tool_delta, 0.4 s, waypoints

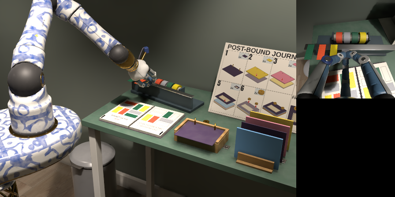R 1 649 1537, 47 67 57, 45 37 -81, 1, tips 0 -7 148, 7 4 148, -9 5 148. Base. Camera 762, -1 43 90, 100 1 0

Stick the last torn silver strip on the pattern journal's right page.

R484512455524483473499t500514493i483491488m515492489 B500500500
